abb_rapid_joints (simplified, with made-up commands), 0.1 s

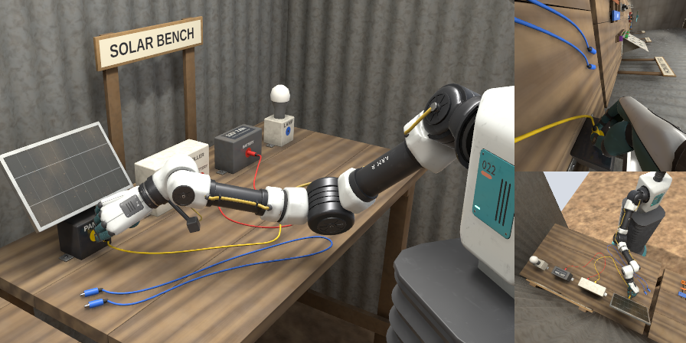R joints 27 34 78 31 -47 -61, 618 -521 902, 45 -59 -67, 79 61 0, 0, tips 18 36 124, 16 58 126, 7 45 63, -10 43 56, -22 42 51. Torso joints 339. Base. Camera 624 611 1539, -27 -87 -40, -96 29 2
MoveAbsJ [27.4,33.5,78.2,30.7,-47.4,-61.3], v10, fine, tool0;
g_MoveTo 0.1;
Set_thumb [17.9,36.4,123.8];
Set_index [16.2,58.3,125.8];
Set_middle [6.6,44.7,62.7];
Set_ring [-10.3,42.8,56.1];
Set_little [-22.0,41.7,51.0];
Set_torso [339.4];
Set_base [0.0,0.0,0.0];

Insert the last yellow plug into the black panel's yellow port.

MoveAbsJ [28.6,34.6,75.9,34.7,-46.9,-65.3], v200, fine, tool0;
g_MoveTo 0.3;
Set_thumb [17.3,58.4,114.8];
Set_index [19.9,35.8,115.7];
Set_ring [-10.4,43.0,55.7];
Set_little [-21.3,40.8,51.6];
Set_base [0.0,-0.2,0.0];
